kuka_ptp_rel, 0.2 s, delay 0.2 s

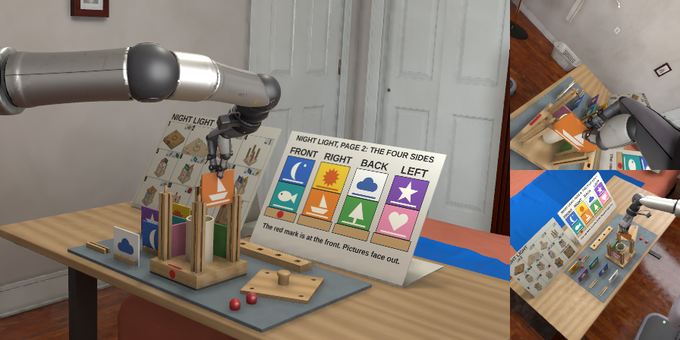R joints 110 67 59 71 -37 -71 -82, 508 -322 235, 1 7 -100, 30 95 7, 0, tips 12 32 104, 20 43 106, 5 45 105, -8 36 48. Torso joints 824. Base. Camera -650 -1150 526, 83 53 -20, 54 -84 4

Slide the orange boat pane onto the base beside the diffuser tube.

PTP_REL {A1 -6.13, A2 0.02, A3 2.38, A4 -2.92, A5 5.43, A6 0.79, A7 -6.27}
GRIP(0.3)
